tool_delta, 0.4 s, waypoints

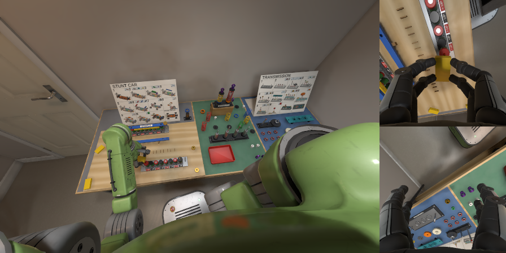R 516 614 170, 0 100 0, -90 0 44, 126, tips 18 -74 147, 18 74 147, -18 74 147, -18 -74 147. L -269 663 228, -1 100 0, -18 0 -98, 24, tips 19 20 146, 18 -20 146, -18 -20 146, -18 20 146. Base. Camera 792, 0 84 55, 100 0 0

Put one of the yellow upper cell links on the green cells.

R500500500500500500500 L557491530500501467485t500487495i500519493m500519493r500482493 B500500500
